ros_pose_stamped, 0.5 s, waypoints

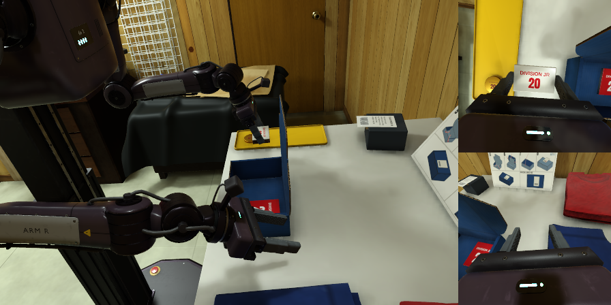R 501 -248 950, 84 22 -50, 25 -97 0, 60. L 459 222 903, 34 0 -94, -1 -100 -1, 84. Base. Camera 486 -655 1405, -13 83 -54, 99 6 -15
right_pose: {position: {x: 0.5007, y: -0.2479, z: 0.9495}, orientation: {x: -0.859, y: -0.110, z: -0.495, w: 0.065}}
right_gripper: {position: 0.0601}
left_pose: {position: {x: 0.4593, y: 0.2221, z: 0.9034}, orientation: {x: -0.985, y: 0.007, z: -0.175, w: 0.002}}
left_gripper: {position: 0.0841}
base: {forward: 0.0000, left: 0.0000, turn_left: 0.000}

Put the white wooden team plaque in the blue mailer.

right_pose: {position: {x: 0.5007, y: -0.2480, z: 0.9494}, orientation: {x: -0.859, y: -0.110, z: -0.495, w: 0.065}}
left_pose: {position: {x: 0.4490, y: 0.0360, z: 0.9042}, orientation: {x: -0.984, y: 0.008, z: -0.176, w: 0.000}}
left_gripper: {position: 0.0741}
base: {forward: -0.0001, left: 0.0000, turn_left: 0.000}
